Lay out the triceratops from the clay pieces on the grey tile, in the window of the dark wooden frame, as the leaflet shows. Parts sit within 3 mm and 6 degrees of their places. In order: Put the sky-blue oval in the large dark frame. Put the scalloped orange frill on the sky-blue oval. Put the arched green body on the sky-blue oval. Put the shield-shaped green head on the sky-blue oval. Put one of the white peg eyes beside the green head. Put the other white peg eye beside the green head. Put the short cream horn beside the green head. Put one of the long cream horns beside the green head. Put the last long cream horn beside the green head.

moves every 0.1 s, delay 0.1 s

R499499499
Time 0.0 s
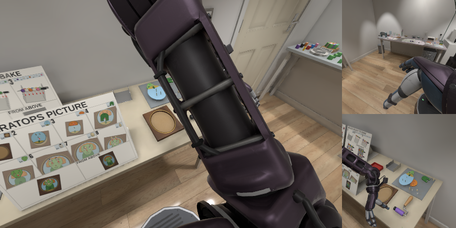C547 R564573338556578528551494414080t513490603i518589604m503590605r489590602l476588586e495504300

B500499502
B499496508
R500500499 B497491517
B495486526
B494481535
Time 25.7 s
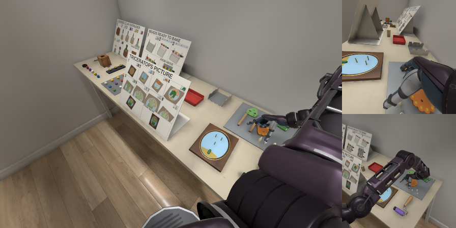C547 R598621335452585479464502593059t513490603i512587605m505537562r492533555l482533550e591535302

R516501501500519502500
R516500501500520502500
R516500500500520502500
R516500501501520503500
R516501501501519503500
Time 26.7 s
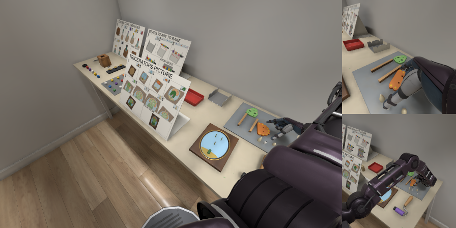C547 R616622338443579522536500593059t513490603i512587605m505537562r492533555l482533550e595536297

R515501501502520502500
R514501501502519502500
R513502501501517501500e499503503
R510503500501514501500e498505505
R506503500501509500500
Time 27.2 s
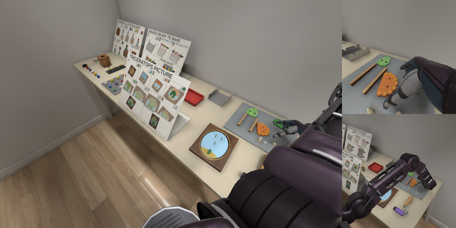C547 R624623339450577539561500579059t513490603i512587605m505537562r492533555l482533550e595536297

R503503500501505500500
hold
hold
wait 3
R498500500
R498500501
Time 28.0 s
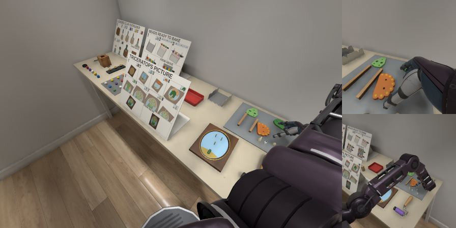C547 R625624339452577543566499575059t513490603i512587605m505537562r492533555l482533550e595537297

hold
R499499500
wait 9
R496501502500499500500
R493504505500498500500
R488508510500496500500
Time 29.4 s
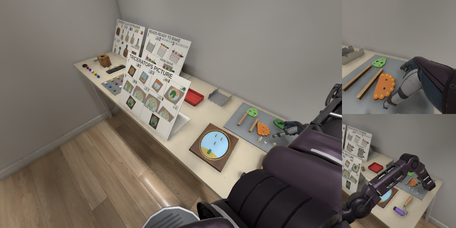C547 R624624340452576542565499576059t513490603i512587605m505537562r492533555l482533550e595538297

R485511514500495500500
R485513514500495499500
R488514511500496499500
R492513506
R496511502500499500500
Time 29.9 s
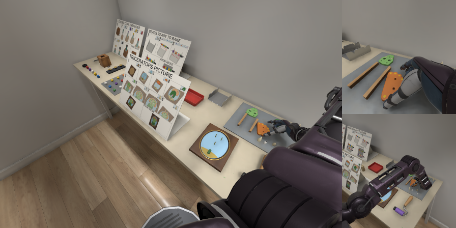C547 R618630346449577539559499581059t513490603i512587605m505537562r492533555l482533550e596542296

R498508500
R499505500
R499503500
hold
hold
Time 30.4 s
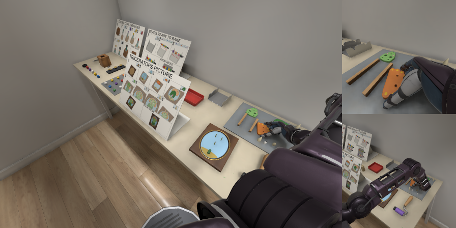C547 R618634346449577538559499581059t513490603i512587605m505537562r492533555l482533550e597545295

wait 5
Rt500509501i500495501
Ri500495501
Rt500508501i500496500
R499500500t500505501i500499500l500500499
Rt500505502i500498501m500500498r500501499l500500498
Rm500500497r500500498
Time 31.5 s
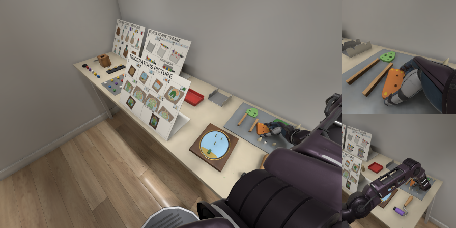C547 R618634346449577539559499581053t513494604i513582606m505537562r492533555l482533550e597545295

Rr500500498l500500498
Rt499505501m500500498r500500498
hold
hold
R499495500m500500499r500501499l500501499
R499489500
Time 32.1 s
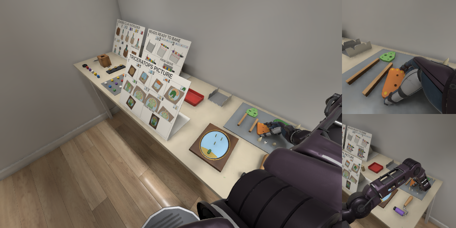C547 R618633346449577538559499581052t513495605i513584606m505537558r492534552l482533547e597545296

R497481500500499500500
R493476499500496500500
R486478497500492500500
R479484496500487500500
R473491495500483500500
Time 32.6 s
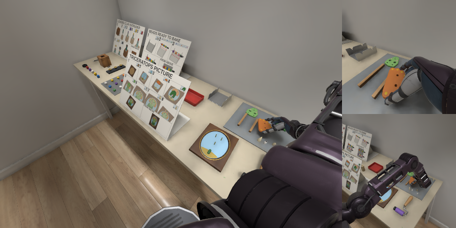C547 R614625345446577535553499585052t512495605i513584605m505537558r492535552l482534547e594538298

R469495495500480500500
R467497494500479500500
R467497494500479500500
R467497494500480500500
R467497494500480500500
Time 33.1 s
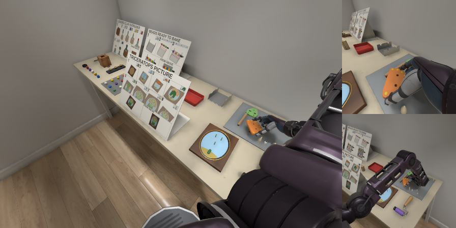C547 R599623342438577515521499598052t512495605i513584605m505537558r492535552l482534547e591534301

R467497495500479501500t501503500i500496501
R467497495500479500500
R467497495500479500500e495497504
R466497494500480500500e494496505
R466497494499480500500e493496506
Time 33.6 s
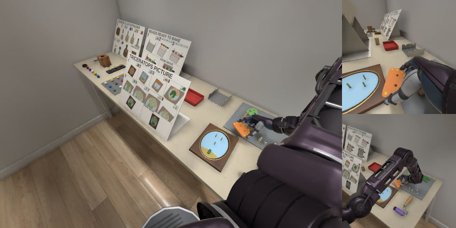C547 R582621339437577492486498599052t513495604i513584606m505537558r492535552l482534547e588532303

R466497494499479500500
R466497495500479500500
R466497494500479500500
R468498494500480500500
R470500494500482501500
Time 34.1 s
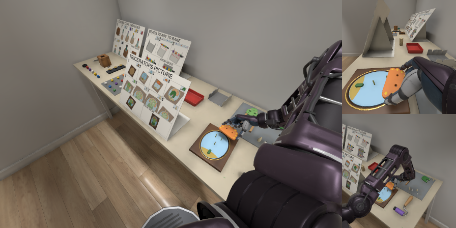C547 R566621335444577470452499588052t513495604i513584606m505537558r492535552l482534547e583530308

R476504496500486501500
R484508497500491500500
R492508499500495500500
R497507499
R499504499500500500500
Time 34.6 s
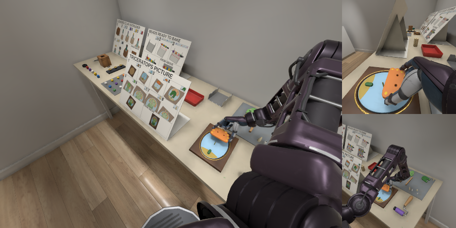C547 R558624334450577460437499577052t513495604i513584606m505537558r492535552l482534547e579532312

hold
R499499500
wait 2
R499500499
R499501499500501500500
R499503499500502500500
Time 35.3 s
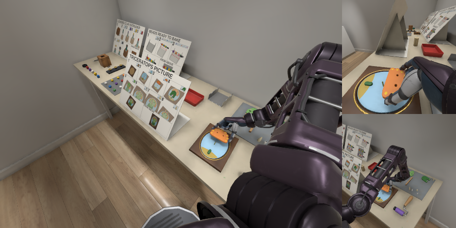C547 R558625334450577460437499578052t513495604i513584606m505537558r492535552l482534547e580533312

R499505499
R499506499
R499505500
R500505499e495505505
R500505499e485507513
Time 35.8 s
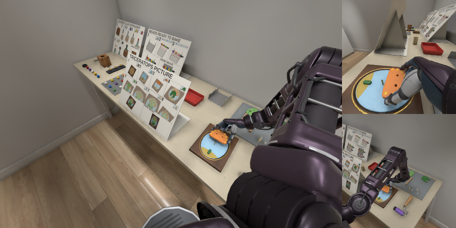C547 R558627334449577461438499579053t513495604i512583606m505537558r492535552l482534547e580535312

R499506500e480510517
R498506500e484509513
R499505500e489508509
R499505499e491510508
R499505499e491508507
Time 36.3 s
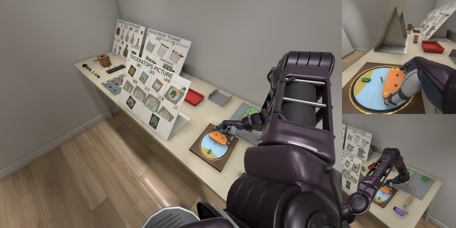C547 R558630334449577461438499579053t513495604i512583606m505537558r492535552l482534547e573539318

R499504499e492508506
R500502500e494505504
Re499503501
R499500499
hold
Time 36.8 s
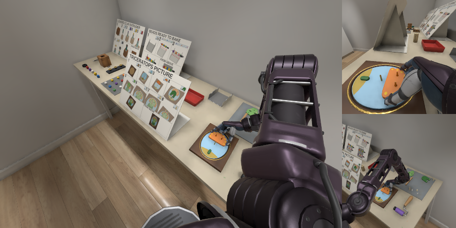C547 R558632334449577461438499579053t513495604i512583606m505537558r492535552l482534547e570541320

hold
hold
hold
R500499499
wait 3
Rt500502501i500498501
Rt501500500i500499500
Rt500498500i500502500
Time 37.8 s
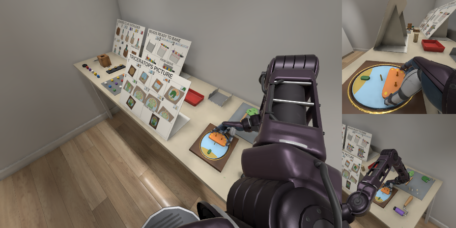C547 R558632333449577461438499579053t513494604i512583606m505537558r492535552l482534547e570541320

Rt500496500i500504499
Rt500496499i500504499
Rt500497499i500503499m500500502r500500501l500500501
Rm500500503r500500502
Ri500502500m500500503l500500501
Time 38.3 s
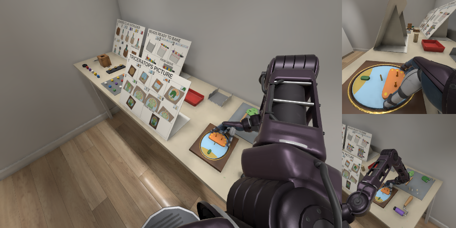C547 R558632334449577461438499579060t513489603i512587605m505537559r492535552l482534547e570541320

Rm500500502r500500502l500500501
Rm500500502l500500501
Rt500501500l500500501
Rr500499501l500500501
Rl501499502
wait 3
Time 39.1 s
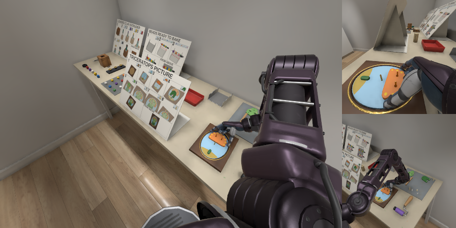C547 R558632334449577461438499579060t513490603i512588604m505537562r492534555l483533550e570541320

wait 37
R499495499
R500490499
R503483500501501499500e503484495
R509480501501504498500t499506502i500494502e509480490
R520482502502508497500t500510502i500491502m500500499l500500499e516483486
R530487503503512497500t500504501i500496501m500499500e522488482
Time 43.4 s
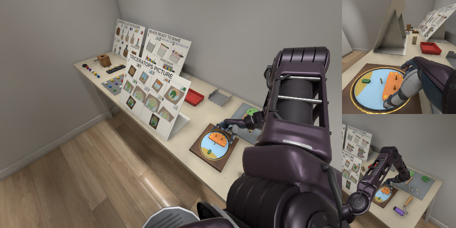C547 R560625334449578464441499581055t513493604i512585605m505537562r492534555l483533550e573534317

R538493505503515495500t500505501i500496501m500500499r499500499e522494483
R542497506503517494500t500499500i500501500m500500501r499500500e519499486
R545499507503518493500l500500501
R545500507503518493500
R546500507503519493500
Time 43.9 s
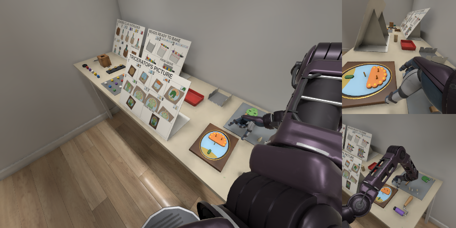C547 R578623337449583480462499593049t513497605i512582606m505536563r491533555l482533550e580532311

R545500506502519493500
R545499507501519492500
R544499507501518492500
R544499508501518492500
R545500508500519492500
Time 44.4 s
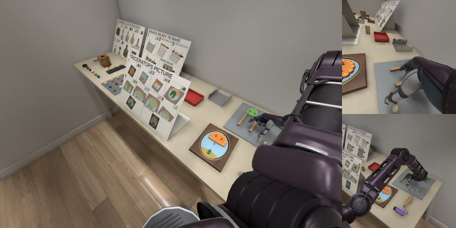C547 R604623342457590499496499600050t513496605i512582606m505536563r491533555l482533550e586535307

R545499508500519492500e508507494
R545499508499519492500e508508494
R544499508499518492500
R544500508498519492500
R544500509498519492500
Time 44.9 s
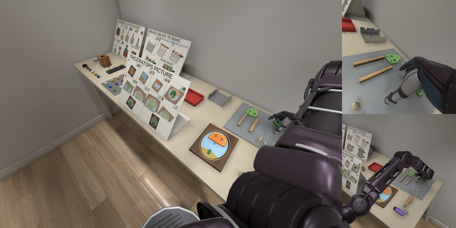C547 R627623346470595509528499596050t513496605i512582606m505536563r491533555l482533550e589539305

R543499509497519492500
R541499508497517492500
R536499508497515494500
R527500506498512495500
R517499504499508496500
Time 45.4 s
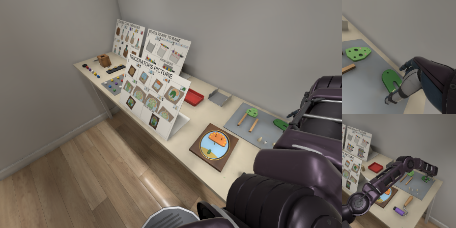C547 R648624350484598511554500584050t513496605i512582606m505536563r491533555l482533550e591548303

R507499502500504498500
hold
R499499499
hold
hold
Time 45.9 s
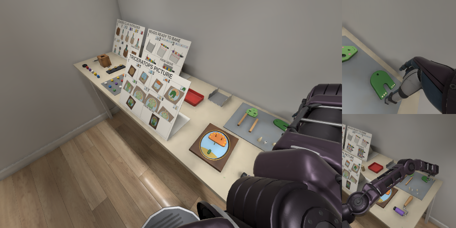C547 R652624351487598511558499581050t513496605i512582606m505536563r491533555l482533550e592549303

hold
hold
R497499499
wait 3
R495502502
R491506505
